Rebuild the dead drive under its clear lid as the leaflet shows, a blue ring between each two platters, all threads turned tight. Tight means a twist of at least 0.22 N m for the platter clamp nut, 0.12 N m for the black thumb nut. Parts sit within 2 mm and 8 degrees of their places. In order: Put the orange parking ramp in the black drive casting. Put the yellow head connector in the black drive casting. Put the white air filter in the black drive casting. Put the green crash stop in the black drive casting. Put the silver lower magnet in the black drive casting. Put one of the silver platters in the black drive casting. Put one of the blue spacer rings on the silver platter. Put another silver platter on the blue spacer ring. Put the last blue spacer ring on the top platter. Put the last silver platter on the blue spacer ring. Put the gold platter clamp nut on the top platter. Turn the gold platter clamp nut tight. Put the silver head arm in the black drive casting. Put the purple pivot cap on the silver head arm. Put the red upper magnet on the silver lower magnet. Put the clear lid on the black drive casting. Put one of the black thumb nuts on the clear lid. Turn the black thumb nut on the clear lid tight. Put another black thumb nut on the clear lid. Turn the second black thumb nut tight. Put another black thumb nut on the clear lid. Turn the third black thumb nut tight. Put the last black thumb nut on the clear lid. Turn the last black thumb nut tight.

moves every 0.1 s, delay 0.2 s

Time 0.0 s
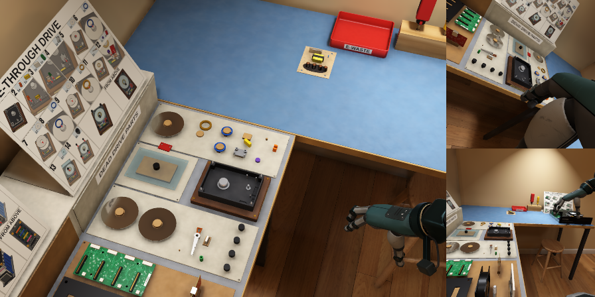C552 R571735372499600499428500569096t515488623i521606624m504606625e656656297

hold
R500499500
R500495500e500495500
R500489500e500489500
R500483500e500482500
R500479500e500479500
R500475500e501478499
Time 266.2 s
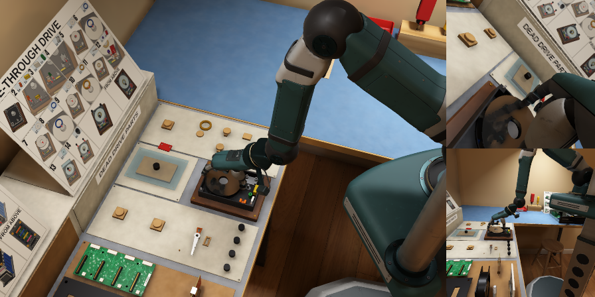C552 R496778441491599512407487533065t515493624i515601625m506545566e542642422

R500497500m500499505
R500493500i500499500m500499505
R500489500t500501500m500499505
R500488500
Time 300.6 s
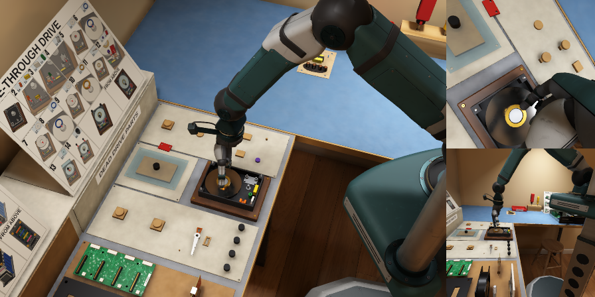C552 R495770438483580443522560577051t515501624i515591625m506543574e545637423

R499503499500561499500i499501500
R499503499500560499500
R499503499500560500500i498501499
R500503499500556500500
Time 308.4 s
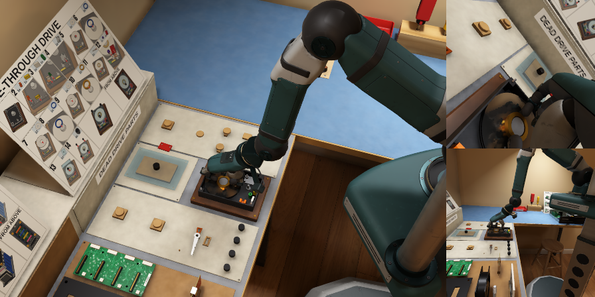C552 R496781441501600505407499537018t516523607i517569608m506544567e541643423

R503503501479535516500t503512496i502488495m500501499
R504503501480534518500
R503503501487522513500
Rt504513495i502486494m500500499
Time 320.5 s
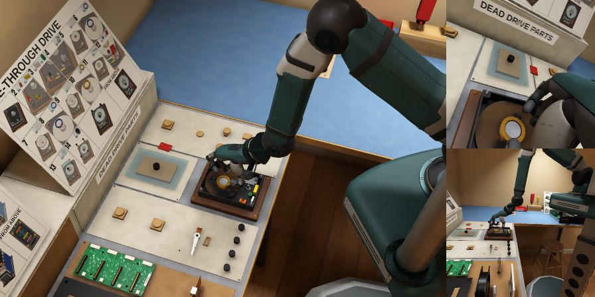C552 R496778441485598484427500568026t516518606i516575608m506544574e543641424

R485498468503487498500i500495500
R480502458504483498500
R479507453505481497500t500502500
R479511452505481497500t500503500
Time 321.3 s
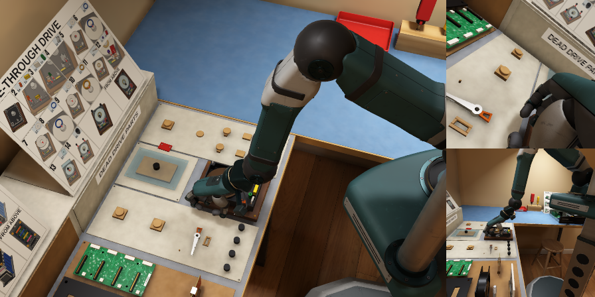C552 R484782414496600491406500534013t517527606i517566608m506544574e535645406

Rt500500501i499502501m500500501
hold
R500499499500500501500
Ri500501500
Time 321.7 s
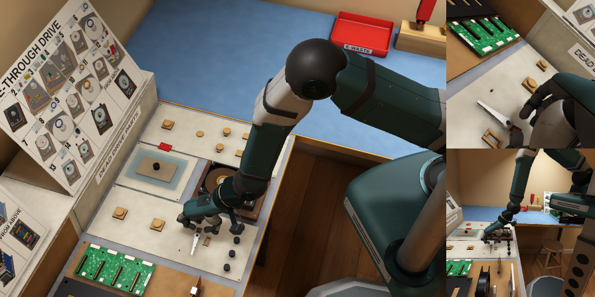C552 R481785407499600493403500526012t517528606i518565607m506544574e533647404

hold
R498502499
R495505497500499500500
R494508496
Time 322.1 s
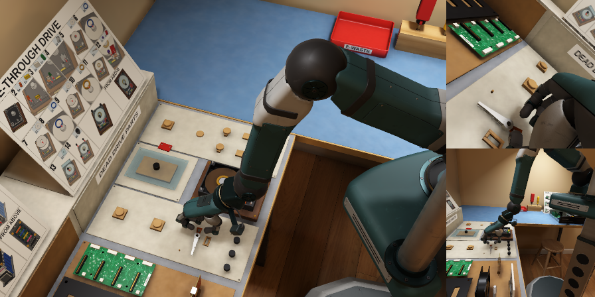C552 R481784407498600493403500526012t517528607i517566608m506544575e533647403

R496511497500499500500
R499510499
hold
hold
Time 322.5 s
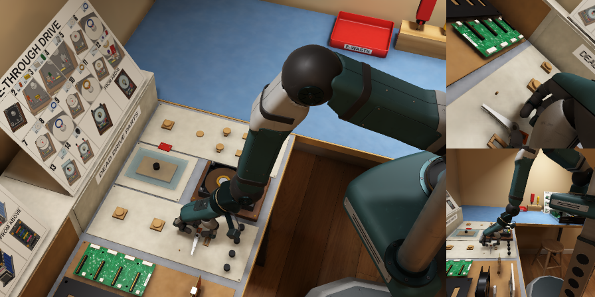C552 R479788406498600493403500525013t517528607i517566608m506544575e531651403

hold
Rt501505500i501495500
hold
Ri500495500
Rt500502500i500495500
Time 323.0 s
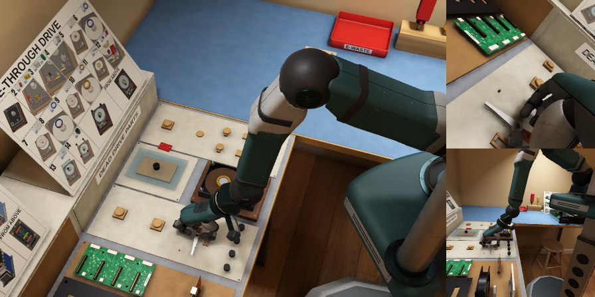C552 R479789406498600493403500525009t517530607i518564608m506544575e531651403

Ri500495500
Rt500502500i501495500
Rt500499500i500499500
Rt500501498i500498498m500500499
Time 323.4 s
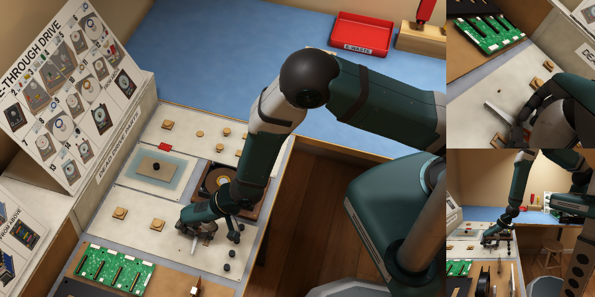C552 R479789406498600493403500525004t518533607i518558608m506544575e531651403

Rt500502498i500497498m500500497
hold
R500500500503496499500t501504498i501496498m500500497
R499500499507489498500t501505498i501495498m500500497
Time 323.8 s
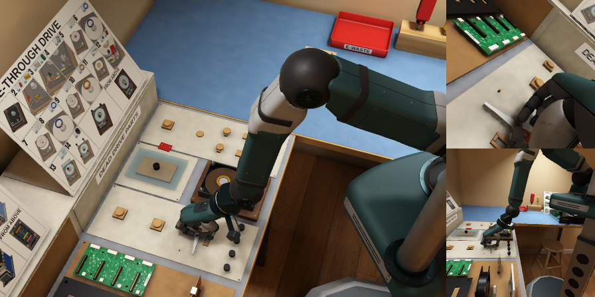C552 R479789406498600493403500525003t518533606i518558608m507544573e531651403

R499500499511484498500m500500497
R500500498512482499500t500505497i501494497m500500497
R501497499510486500500
R501492500505493500500m500500497
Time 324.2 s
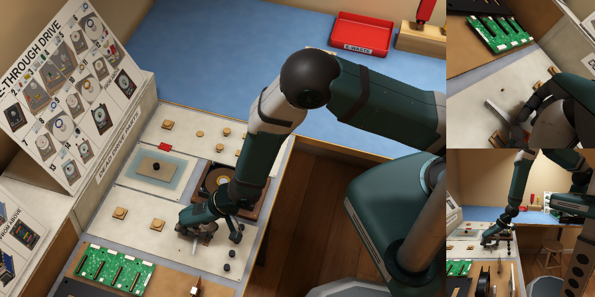C552 R479789406500600504400500509003t518533607i518558608m507544569e531651402

R502489502
R503489503m500500497
R508490508500502500500
R515488515500504500500m500501498
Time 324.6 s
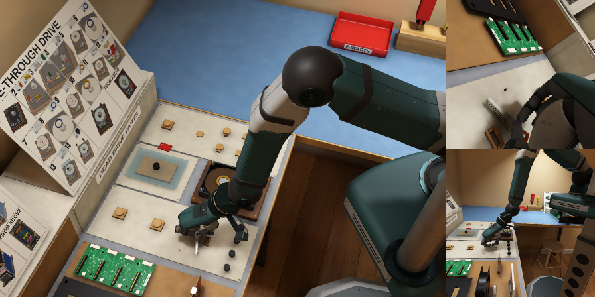C552 R479785407500599511400500500003t518533607i518558608m507544566e533648402

R523485523500506500500
R531485531500508500500
R536487536500510499500
R538488539500511499500
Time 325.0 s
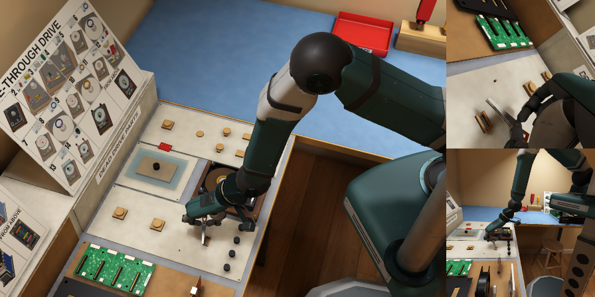C552 R486780413500599511400500506003t518533607i518558608m507545564e537641407

R538490540500512500500
R538493540500512500500
R534497535500511500500
R527501528500509499500
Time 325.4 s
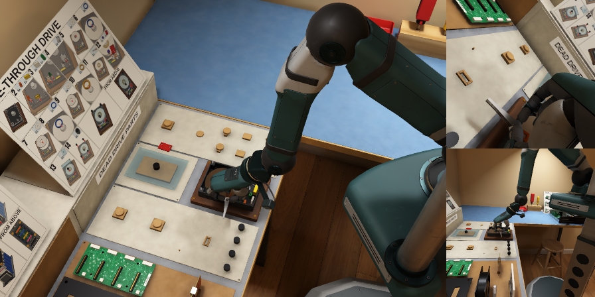C552 R502776428502599510402500522003t518533607i518558608m507545564e544636417

R518504520500506499500
R510506512
R504505506501501500500
hold
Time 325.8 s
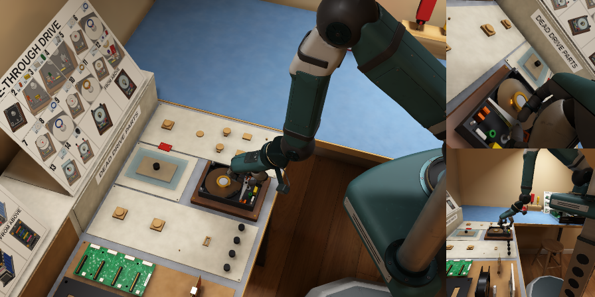C552 R511776438504599510405500533003t518533607i518558608m507545564e546636423

hold
hold
R500503500500499498500
R500506499500498496500
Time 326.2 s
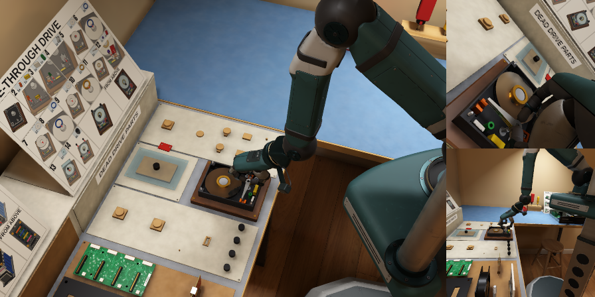C552 R512777439504599510406500533003t518533607i518558608m507545564e546637424

R500508499500498497500
R500508500
R500507500
R500506500
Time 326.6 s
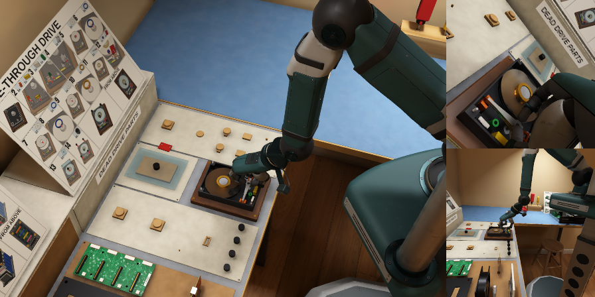C552 R512780439507599510405503531003t518533607i518558608m507545564e545639424

R500504500
hold
hold
hold
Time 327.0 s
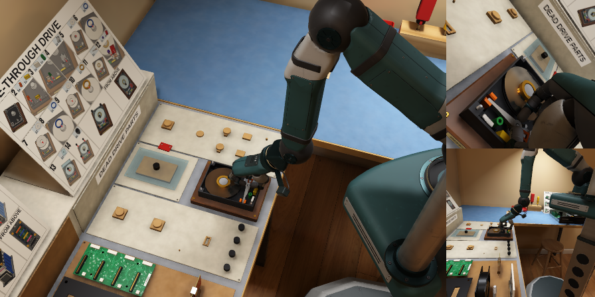C552 R512782439507599510405503531003t518533607i518558608m507545564e544640424

Rt500502499i501497499
Rt500500499i500499500
Rt500498500i500502500
Rt500495502i499505500
Rt500493501i499508499m500499503
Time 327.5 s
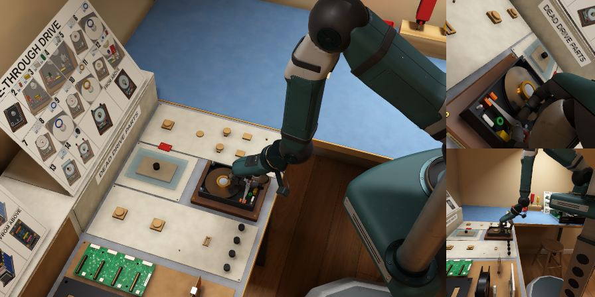C552 R512782439507599510405503531004t518533606i518558608m507545564e544640424

Rt499493501m500499506
Rt499494501m500500506
Rt499495500i500501500m500500506
Rm500500505
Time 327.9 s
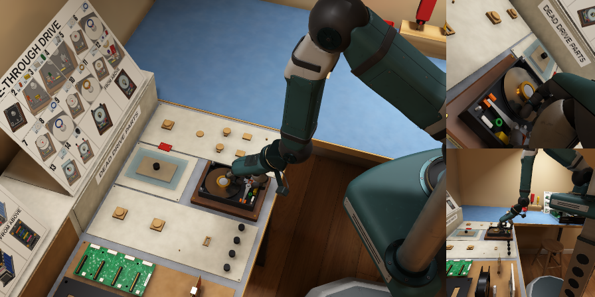C552 R512781439507599510405503531012t517527606i517566607m507544569e544640424

hold
R501498500t500498500
R502492500500501500500
R502488502499502501500t500501501
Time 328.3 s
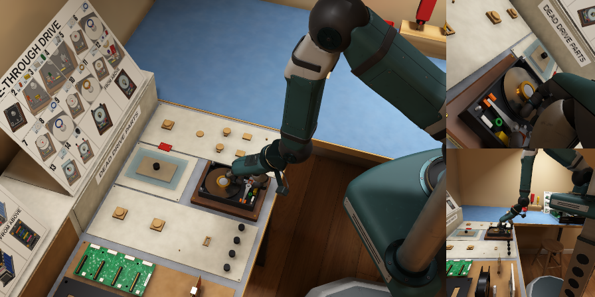C552 R512781439507599510405504531015t517525606i518566607m507544574e544640424

R502490504499504501500t501503500
R503493509498507502500t501504500
R506495515496511503500
R508496519495515504500
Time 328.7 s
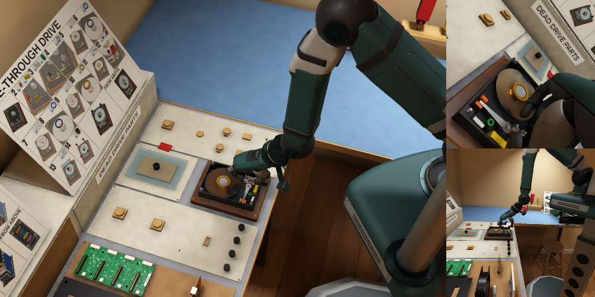C552 R513777440506600508407503536013t517527606i518566607m507544574e547636425

R509497521494516505500
R507499519495514504500
R506500514497511503500
R505500512497509503500
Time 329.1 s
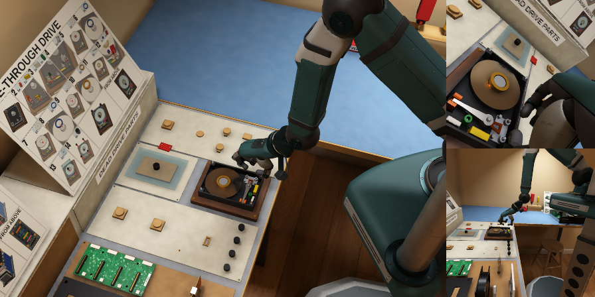C552 R515776448501600500416501554012t518528606i518566607m507544574e550636429

R507501515497511504500
R508503519496514505500
R510507521495516505500
R510510521495516506500
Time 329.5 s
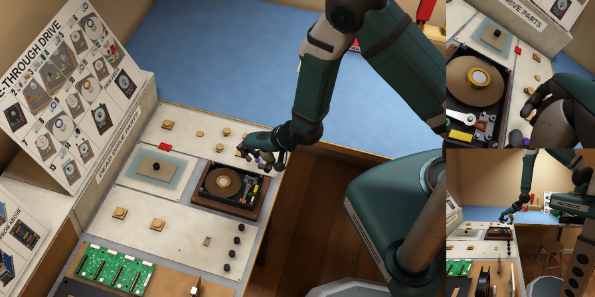C552 R518777453495600495426500567012t518528606i518566607m507544574e552637434

R510513522495516506500
R509515520495515506500
R508514517496512505500
R506510512498508503500
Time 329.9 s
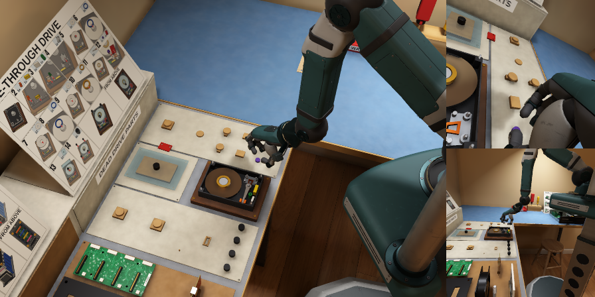C552 R521782461485598490443500582012t518528606i518566607m507544574e553643441

R503505506
hold
hold
R501500500
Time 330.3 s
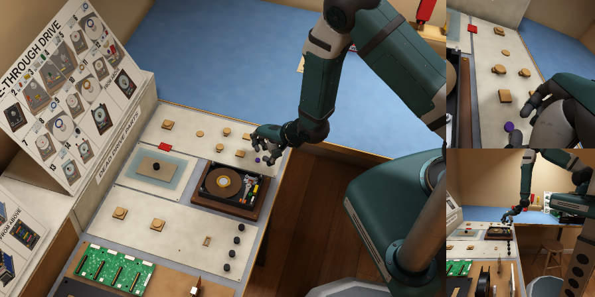C552 R522784464481598489449500586012t518528606i518566607m507544574e553646443

hold
R500501500
R496505501
R493509502
R494513502
R498513501500500500500
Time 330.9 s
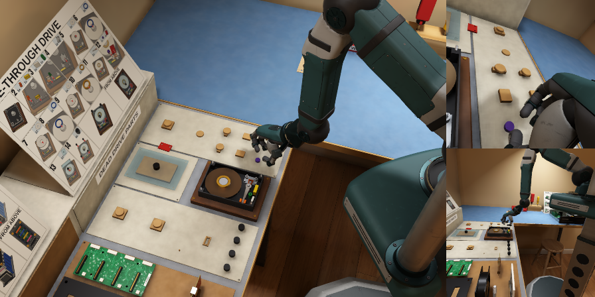C552 R521786464481598489449500586012t518528606i518566607m507544574e553648444

R500509500
hold
hold
hold
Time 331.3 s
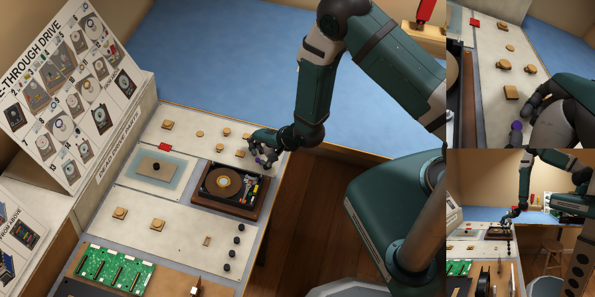C552 R520790465481598489449500586012t518528606i518566607m507544574e551651445

Rt500503500i500496500
hold
Ri501495500
Rt500503500i501495500
hold
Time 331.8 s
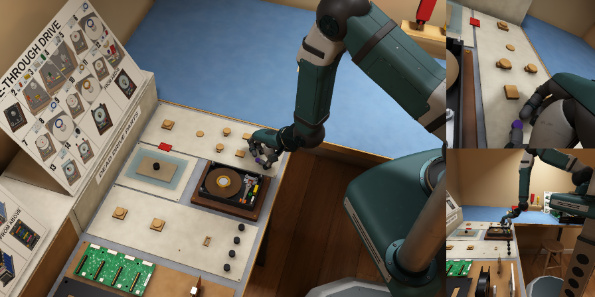C552 R520790465481598489449500586007t518531606i518562607m507544574e551651445

Rt500503500i500495500
Ri500495500
Rt500499500i500499500
Rt500501498i500498498m500500499
Rt500502498m500500497
